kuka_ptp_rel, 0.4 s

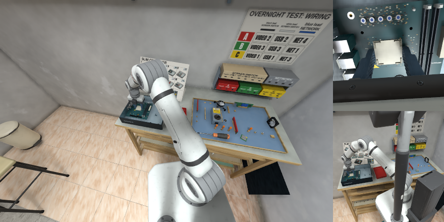R joints -27 48 83 0 49 46, 617 288 878, 0 0 -100, -32 -95 0, 46. Torso joints 505. Base. Camera 0 141 1536, 64 -8 -76, -12 -99 0

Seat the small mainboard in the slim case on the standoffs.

PTP_REL {A1 -0.18, A2 0.01, A3 -0.12, A4 -0.53, A5 0.19, A6 0.76}
GRIP(59.7)
